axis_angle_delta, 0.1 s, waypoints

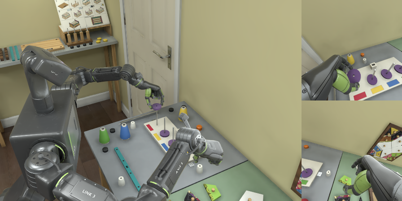R 585 -109 194, -4 31 -95, 99 13 0, 41, tips 15 9 125, 15 86 126, 6 44 74, -10 40 66, -21 39 59. L 455 344 144, 17 -42 -89, -93 -38 0, 30, tips 15 -15 124, 15 -75 125, 6 -45 62, -10 -43 56, -22 -42 51. Base. Camera 317 -877 978, 7 83 -55, 99 -11 -3

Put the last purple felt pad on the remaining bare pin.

right position: 0.0 -0.1 0.0; rotation: 0.17 0.06 -0.98 0.5; gripper: 4.2; thumb: 0.0 0.0 0.0; index: 0.0 0.1 0.0; middle: 0.0 0.0 0.0; ring: 0.0 0.0 -0.1; little: 0.0 0.0 -0.1
left position: 0.2 -0.2 -0.9; rotation: 0.11 0.04 0.99 0.8; gripper: 1.5; thumb: 0.1 -1.2 -0.2; index: 0.1 1.2 -0.2; middle: 0.0 0.0 0.0; ring: 0.0 0.1 0.0; little: 0.1 0.1 0.1
base: 0.0 0.0 0.0
